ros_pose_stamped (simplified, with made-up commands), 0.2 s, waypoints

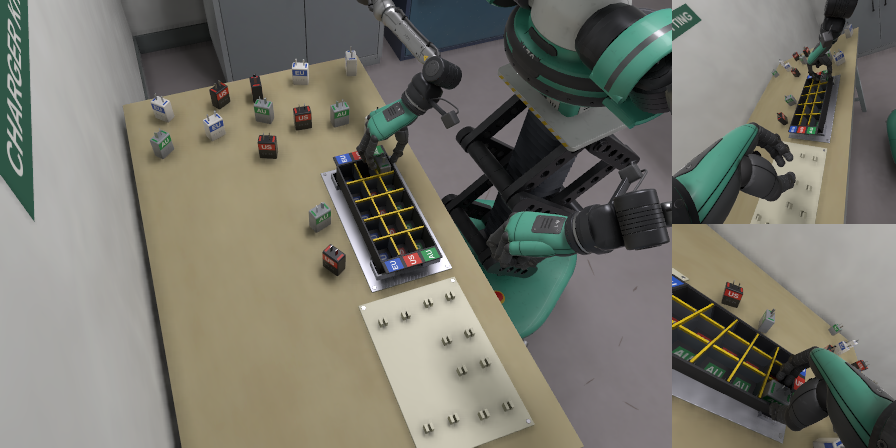R 432 -15 865, 4 1 -100, 99 -14 3, 33, tips 15 23 125, 24 71 126, 7 71 126, -10 41 57, -22 41 52. L 402 372 1004, 3 -4 -100, -62 78 -5, 13, tips 15 -33 124, 24 -61 126, 6 -61 125, -10 -41 66, -22 -39 60. Base. Camera 857 701 1751, -24 -54 -80, -92 40 0
right_pose: {position: {x: 0.4324, y: -0.0148, z: 0.8649}, orientation: {x: 0.756, y: 0.654, z: 0.016, w: 0.009}}
right_gripper: {position: 0.0330}
right_thumb: {thumb_x: 0.0151, thumb_y: 0.0227, thumb_z: 0.1248}
right_index: {index_x: 0.0240, index_y: 0.0705, index_z: 0.1257}
right_middle: {middle_x: 0.0065, middle_y: 0.0709, middle_z: 0.1257}
right_ring: {ring_x: -0.0099, ring_y: 0.0413, ring_z: 0.0570}
right_little: {little_x: -0.0223, little_y: 0.0414, little_z: 0.0520}
left_pose: {position: {x: 0.4016, y: 0.3716, z: 1.0044}, orientation: {x: -0.330, y: 0.944, z: -0.022, w: 0.008}}
left_gripper: {position: 0.0134}
left_thumb: {thumb_x: 0.0147, thumb_y: -0.0328, thumb_z: 0.1242}
left_index: {index_x: 0.0237, index_y: -0.0612, index_z: 0.1256}
left_middle: {middle_x: 0.0063, middle_y: -0.0612, middle_z: 0.1249}
left_ring: {ring_x: -0.0102, ring_y: -0.0405, ring_z: 0.0660}
left_little: {little_x: -0.0217, little_y: -0.0394, little_z: 0.0597}
base: {forward: 0.0000, left: 0.0000, turn_left: 0.000}

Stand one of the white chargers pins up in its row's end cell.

right_pose: {position: {x: 0.4324, y: -0.0148, z: 0.9049}, orientation: {x: 0.756, y: 0.654, z: 0.016, w: 0.009}}
right_gripper: {position: 0.0348}
right_thumb: {thumb_x: 0.0152, thumb_y: 0.0214, thumb_z: 0.1248}
right_index: {index_x: 0.0240, index_y: 0.0715, index_z: 0.1257}
right_middle: {middle_x: 0.0065, middle_y: 0.0717, middle_z: 0.1257}
right_ring: {ring_x: -0.0099, ring_y: 0.0402, ring_z: 0.0630}
right_little: {little_x: -0.0214, little_y: 0.0394, little_z: 0.0586}
left_pose: {position: {x: 0.4012, y: 0.3719, z: 1.0042}, orientation: {x: -0.330, y: 0.944, z: -0.022, w: 0.008}}
left_gripper: {position: 0.0147}
left_middle: {middle_x: 0.0063, middle_y: -0.0613, middle_z: 0.1249}
left_ring: {ring_x: -0.0103, ring_y: -0.0406, ring_z: 0.0655}
left_little: {little_x: -0.0215, little_y: -0.0394, little_z: 0.0597}
